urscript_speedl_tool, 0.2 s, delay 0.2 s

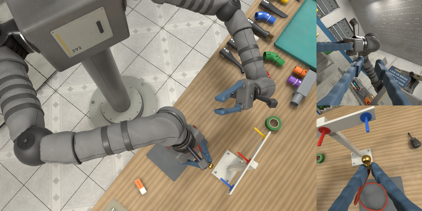R 136 795 57, 49 82 -29, -64 11 -76, 9. L 184 720 223, -75 -51 -43, -4 -61 79, 26. Camera 1025, -1 96 29, 100 2 0

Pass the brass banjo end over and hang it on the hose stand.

speedl(in_tool([0.067, 0.017, -0.017, 0.03, -0.07, -0.02]), a=5) # right
rq_move(239) # right
speedl(in_tool([0.000, 0.000, 0.000, 0.00, 0.00, 0.00]), a=5) # left
rq_move(201) # left
